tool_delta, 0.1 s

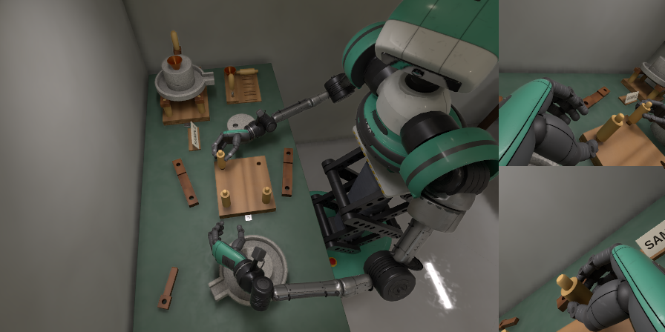R -103 877 635, -37 21 -91, -93 -5 36, 24, tips 15 27 124, 21 66 125, 4 66 125, -13 63 121, -28 63 109. L -58 821 338, 9 44 89, 99 5 -12, 36, tips 15 -21 125, 21 -72 125, 4 -72 125, -12 -73 122, -28 -75 110. Base. Camera 976, 0 83 56, 100 0 0

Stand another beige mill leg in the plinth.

R489500502500500500485t499527490i499484495m500492497r500496499l500500500 L500500500500500500499t500500500i500500500m500500500r500500500l500499500 B500500500
